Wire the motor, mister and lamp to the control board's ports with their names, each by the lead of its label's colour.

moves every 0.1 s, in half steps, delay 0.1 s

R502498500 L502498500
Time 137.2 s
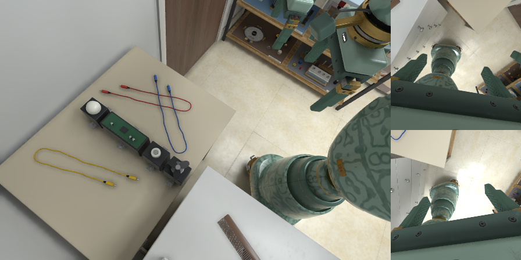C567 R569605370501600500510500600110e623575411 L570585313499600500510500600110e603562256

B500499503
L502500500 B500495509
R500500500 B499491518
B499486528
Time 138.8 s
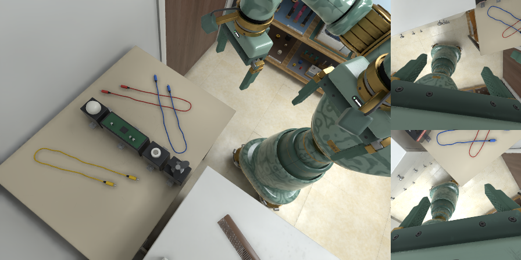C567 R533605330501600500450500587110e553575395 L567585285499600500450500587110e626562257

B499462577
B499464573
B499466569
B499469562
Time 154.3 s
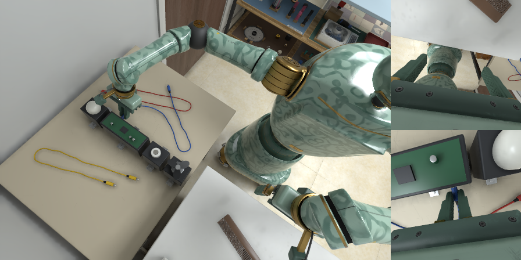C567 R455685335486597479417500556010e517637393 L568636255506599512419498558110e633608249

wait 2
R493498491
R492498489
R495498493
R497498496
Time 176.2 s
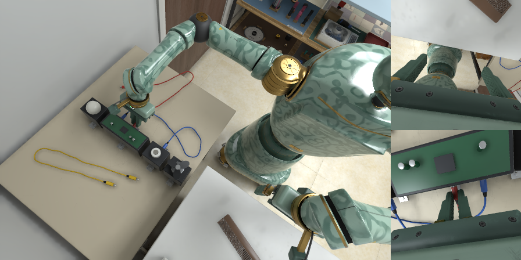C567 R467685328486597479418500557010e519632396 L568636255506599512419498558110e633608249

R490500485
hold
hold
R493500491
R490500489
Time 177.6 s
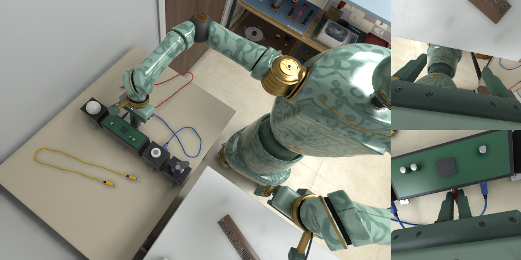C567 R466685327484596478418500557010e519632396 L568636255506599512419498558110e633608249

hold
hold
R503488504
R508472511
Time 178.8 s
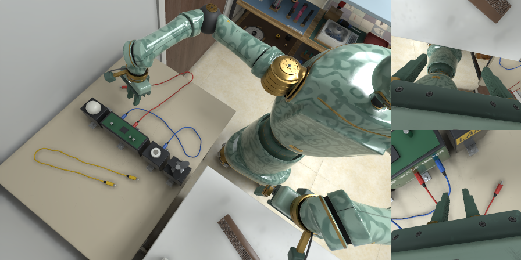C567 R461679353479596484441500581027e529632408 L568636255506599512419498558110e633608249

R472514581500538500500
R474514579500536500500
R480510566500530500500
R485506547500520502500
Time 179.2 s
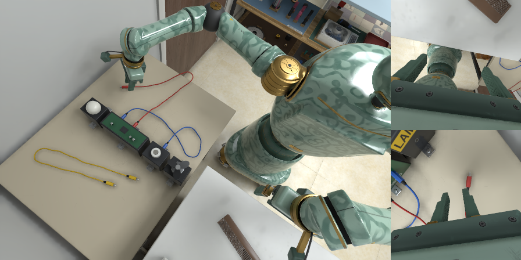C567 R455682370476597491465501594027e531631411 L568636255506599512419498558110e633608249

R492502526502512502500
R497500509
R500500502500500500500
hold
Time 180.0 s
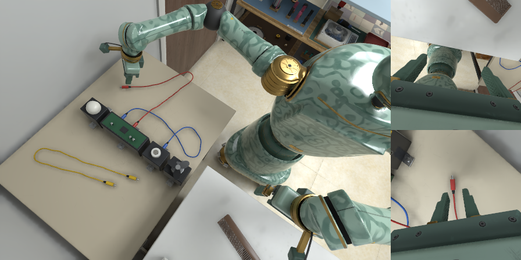C567 R453684374475597494476500597027e531631410 L568636255506599512419498558110e633608249

R493530491500520500500
R493528493500516500500e493508491
R493524497
R494522499
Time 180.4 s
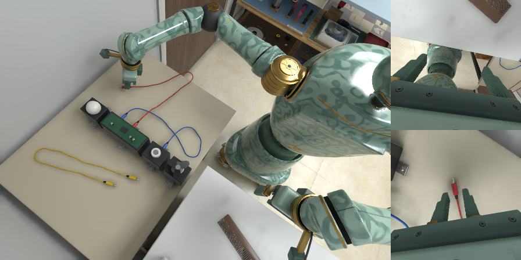C567 R451691372475597497488500599027e529632408 L568636255506599512419498558110e633608249

R496518501
hold
R500500500
hold
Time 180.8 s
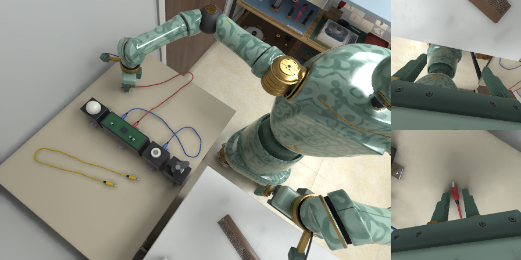C567 R451694372475597497488500599027e528632407 L568636255506599512419498558110e633608249

R500500500500500502473
hold
hold
hold
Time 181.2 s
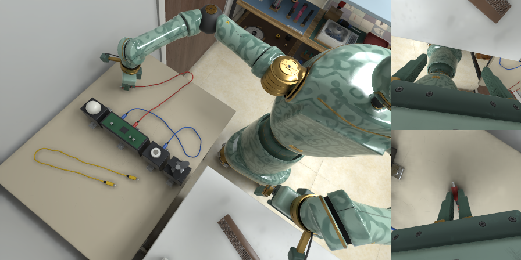C567 R451694372474596497488500599010e528632408 L568636255506599512419498558110e633608249

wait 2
R502480500500498498500
R506460497500494498500
R518440485500488500500
R534430468500484500500
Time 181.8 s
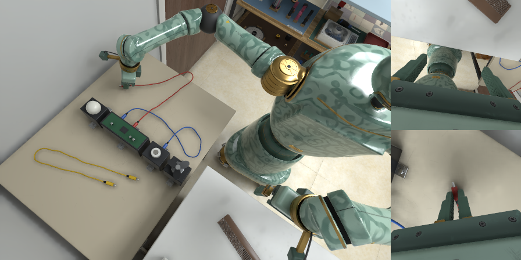C567 R451688371475597496485500599010e529631408 L568636255506599512419498558110e633608249

R554440447500478500500e512496512
R570462430500476500500e512500512
R577478425500476500500e509496509
R579486421500476498500e502496502
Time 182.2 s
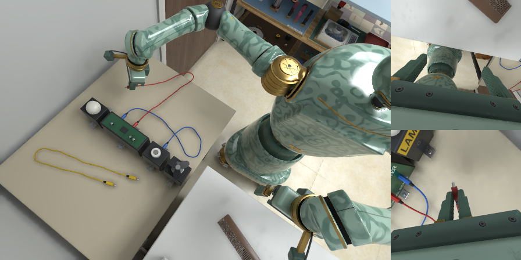C567 R464677359474596493469499595010e532630411 L568636255506599512419498558110e633608249

R581492421500476498500e500496500
R582494418498474498500e493496493
R583498420498476498500e488498488
R584500418500476498500e481498483
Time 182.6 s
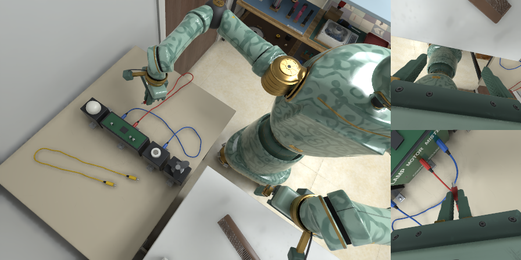C567 R481675342476596488452499588010e531629410 L568636255506599512419498558110e633608249

R583502420500476498500e473502472
R581504421500474498500
R581510421498474498500
R583516420498476498500
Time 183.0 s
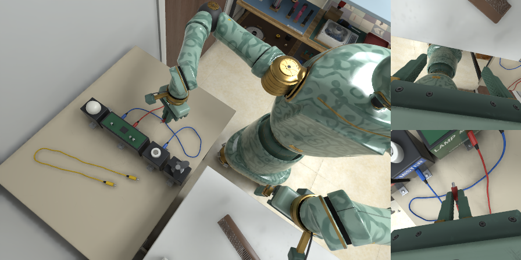C567 R499676325479597484437499578010e524629403 L568636255506599512419498558110e633608249

R583520420500476498500
R579522423500476498500
R565526425498476500500
R546526430498478500500
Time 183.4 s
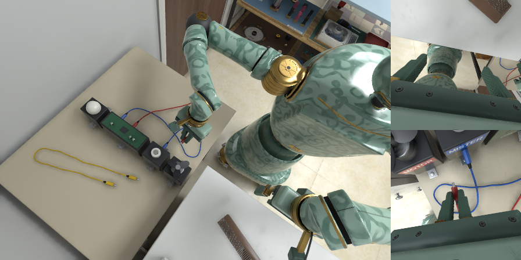C567 R516681309483597481424499565010e515631389 L568636255506599512419498558110e633608249

R522520448500484498500
R499514468500490500500
R494506487
hold
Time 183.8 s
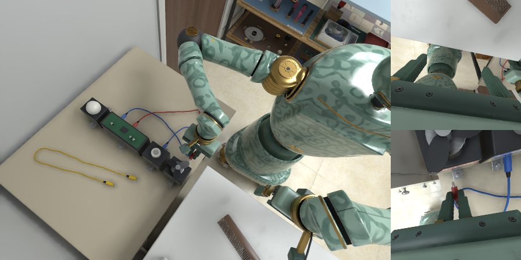C567 R519685299485597479418499557010e511634381 L568636255506599512419498558110e633608249

hold
hold
R492500501
R484500500498500500500
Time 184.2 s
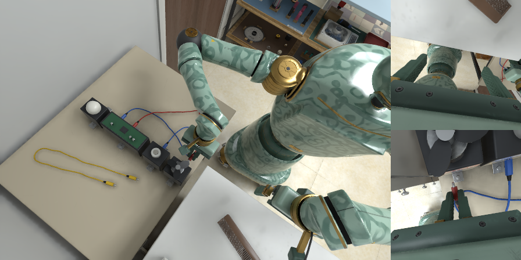C567 R519685299485597479418499557010e511634381 L568636255506599512419498558110e633608249

R484500500
R486500498
R491500493
R495498491
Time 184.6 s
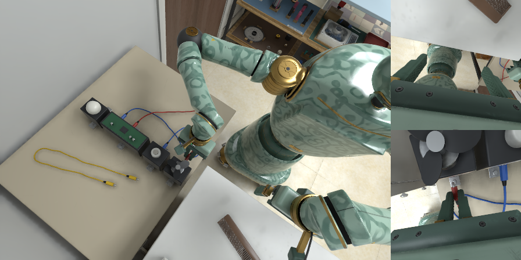C567 R515685298485596478418500557010e512634381 L568636255506599512419498558110e633608249

R493498491
R493498491
R492500489
R492500487
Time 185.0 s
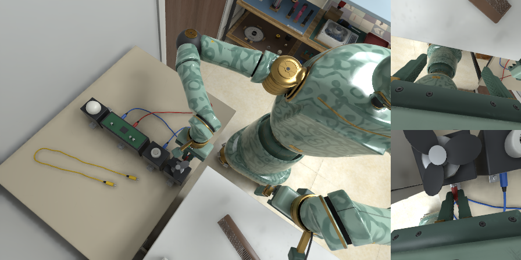C567 R514685296485596478418500557010e511634379 L568636255506599512419498558110e633608249

R490500487
R490500485
hold
hold
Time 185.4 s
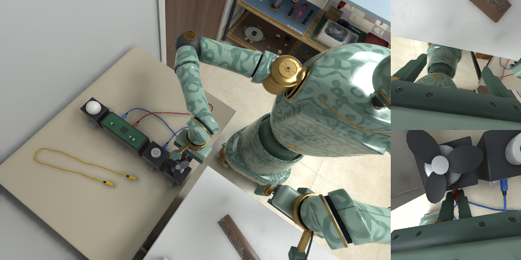C567 R513685295486597479418500557010e510635377 L568636255506599512419498558110e633608249

hold
R492500489
hold
R493500491
R497500496
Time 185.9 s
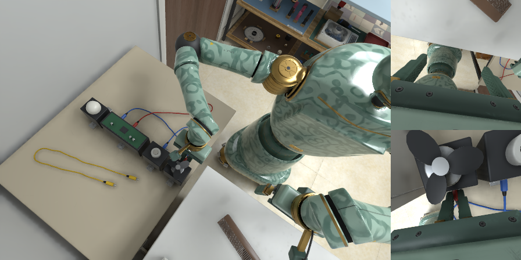C567 R513685295486597479418500557010e510635377 L568636255506599512419498558110e633608249

R500500500
R503500504
hold
hold
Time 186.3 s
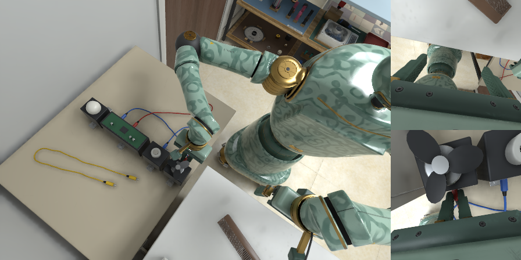C567 R513685295485596478418500557010e511634378 L568636255506599512419498558110e633608249

hold
R502500502500500500517
hold
hold
hold
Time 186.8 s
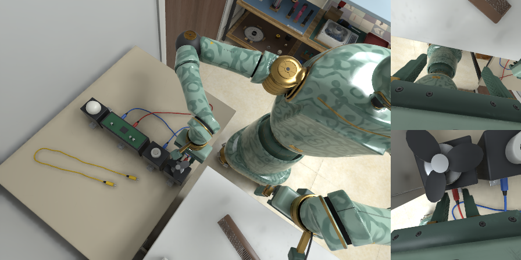C567 R513685295485596478418500557027e511634379 L568636255506599512419498558110e633608249

R503490506
R508474511
R513450516500498500500
R515424518500492500500
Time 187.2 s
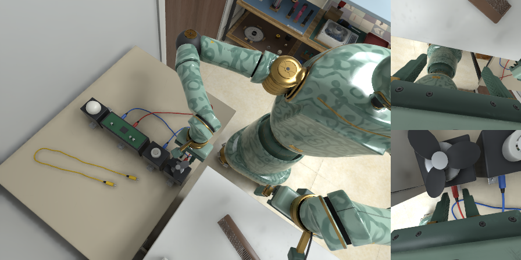C567 R514681297485596478418500557027e511633380 L568636255506599512419498558110e633608249

R512406514500484500500
R507398507500474500500
R502394502502466500500
R496394501502464500500
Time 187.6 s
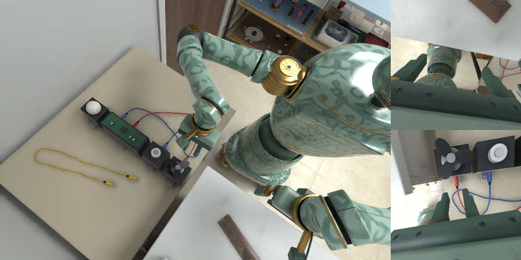C567 R516661299488596476410500544027e511630379 L568636255506599512419498558110e633608249

R484404504502464500500e495480479 Le500500498
R469418511502462500500
R450438516500462500500
R430460521500462500500
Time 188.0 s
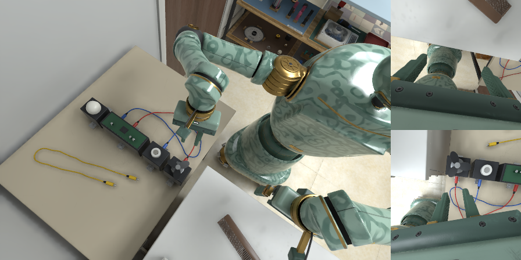C567 R511642301495596474401500517027e510627376 L568636255506599512419498558110e633608249

R415478525502464500500
R405490529502466500500
R399498530500466502500
R398502532500466502500
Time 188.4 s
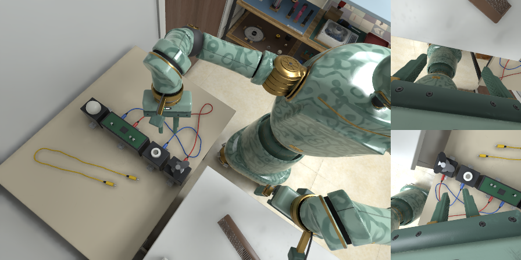C567 R492638306504596474401501490027e510627375 L568636255506599512419498558110e633608249

R404510531502464502500e492494475
R411522528502464502500e494490477
R425536524500464502500e494492477
R442552519500464502500e498502484
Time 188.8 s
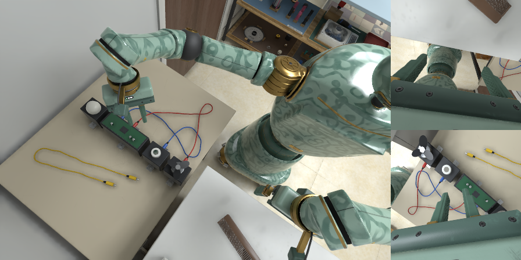C567 R472641312511596476407501463027e508625369 L568636255506599512419498558110e633608249

R458566515501466504500e496514488
R475574510501468504500
R489568506502474502500
R497548505502484502500
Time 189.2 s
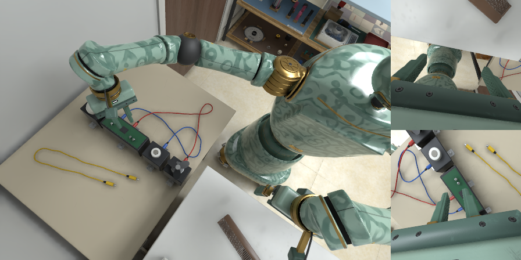C567 R464655314516596479420500441027e508629368 L568636255506599512419498558110e633608249

R500524502500492502500
R500508502
hold
hold
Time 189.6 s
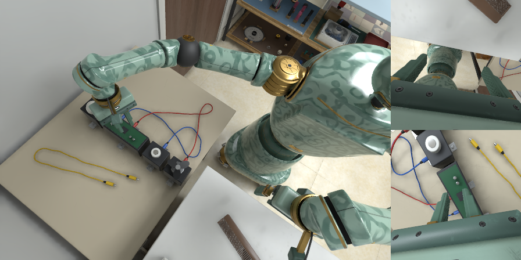C567 R463660315516597480423500436027e508630368 L568636255506599512419498558110e633608249

hold
B499499501
B497496505
B493491511
B489487517
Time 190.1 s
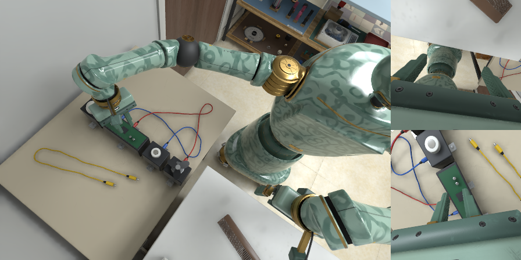C567 R463660314517597480424500435027e507630368 L569637255505599512418498557110e633608251

B486482523
R502498502 B484478527
B480474532
B478472536
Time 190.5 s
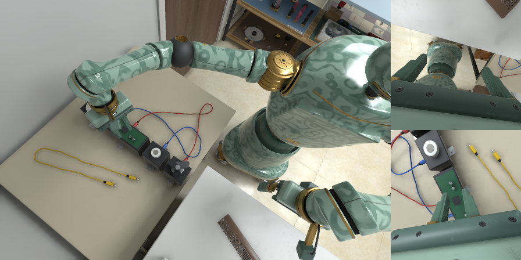C567 R462660309518597482429500429027e501630367 L572637260505599512414498550110e637608260

B476468540
B474466542
B473464545
B472463546
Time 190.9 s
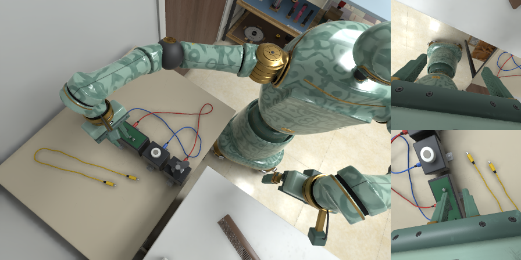C567 R461660302520597484439500421027e493630364 L576636267503599513408498539110e641608275

B471461548
B471461548
B471461548
B473463546
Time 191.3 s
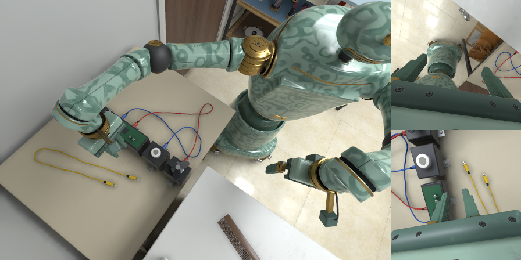C567 R461660294522597487451500413027e483630360 L580636276501599513403498525110e643608293

B473464545
B475467541
B477469538
B479473534
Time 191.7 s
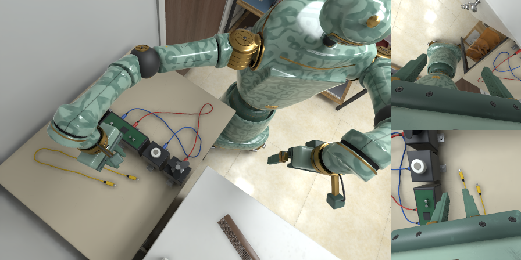C567 R462660286524597490463500407027e475630354 L582636284499599513401498512110e642608309

B481476530
B485480525
B488484520
B491489514
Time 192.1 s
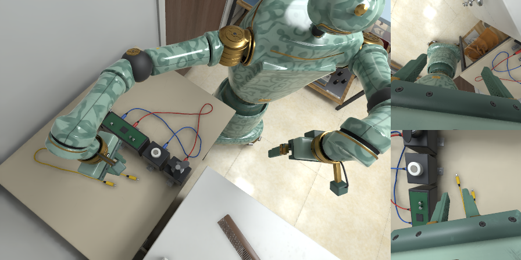C567 R463660281525597492471500404027e471630351 L583636289498599513400498504110e641608319

B494493509
hold
hold
hold
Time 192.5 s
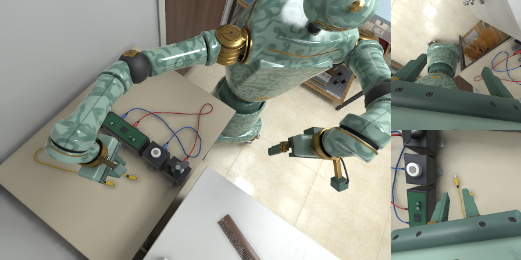C567 R463660281525597493472500404027e470630350 L584636290498599513400498503110e640608321

hold
hold
R500512502
R500530502
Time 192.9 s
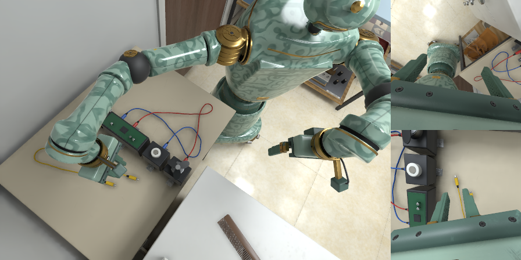C567 R463661281524597493472500404027e470631351 L584636290498599513400498503110e640608321

R500550502
R501566504
R501570504
R500566502
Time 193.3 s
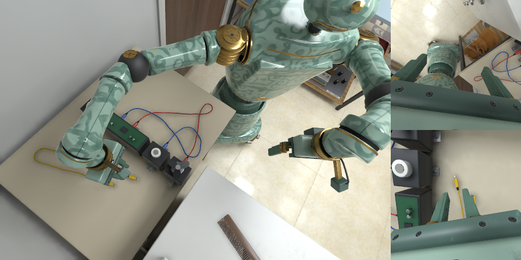C567 R464677281525597493472500404027e469634354 L584636290498599513400498503110e640608321

R498548502
R500530502
R500512502
R500502502
